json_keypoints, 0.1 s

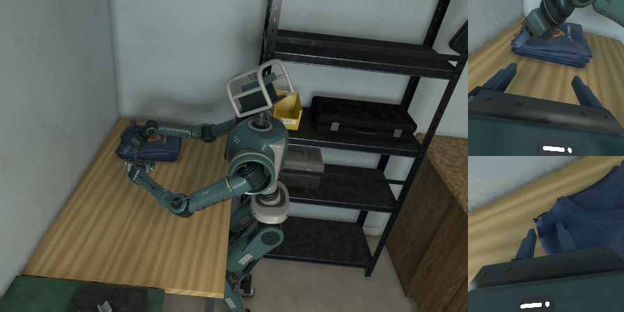R 693 -294 872, 65 -7 -75, -16 -99 -4, 40. L 577 -125 915, 16 -92 -36, -99 -15 -7, 108. Base. Camera 136 1404 2025, -1 -83 -55, -99 -5 9
{"right": {"points": [614.4, -285.3, 962.2, 697.6, -264.3, 873.1, 688.2, -324.0, 870.8]}, "left": {"points": [557.8, -14.5, 958.5, 514.2, -134.1, 910.9, 640.0, -115.4, 919.7]}, "base": [0.0, 0.0, 0.000]}

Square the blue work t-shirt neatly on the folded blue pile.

{"right": {"points": [614.3, -285.5, 960.0, 697.6, -264.6, 870.9, 688.2, -324.2, 868.5]}, "left": {"points": [557.8, -14.4, 958.7, 514.2, -134.0, 911.1, 640.1, -115.4, 919.8]}, "base": [-0.1, 0.1, 0.000]}
